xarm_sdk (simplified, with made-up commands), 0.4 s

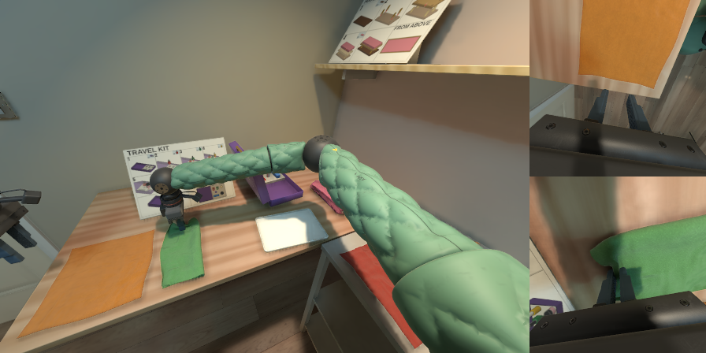R 659 234 14, 0 0 -100, -98 -22 0, 9. L 500 540 151, 1 0 -100, -98 -17 0, 33. Base. Camera 148 -7 541, 83 -13 -54, -15 -99 1
right.set_servo_cartesian([658.8, 234.3, 13.9, -179.8, -0.1, -77.3])
right.set_gripper_position(67)
left.set_servo_cartesian([500.2, 540.5, 151.3, -179.7, -0.3, -80.1])
left.set_gripper_position(255)
base.move(0.0, 0.0, 0.0)

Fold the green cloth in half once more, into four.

right.set_servo_cartesian([649.6, 232.0, 45.5, -176.5, 0.0, -77.3])
right.set_gripper_position(54)
left.set_servo_cartesian([500.5, 540.6, 151.1, -179.8, -0.3, -80.1])
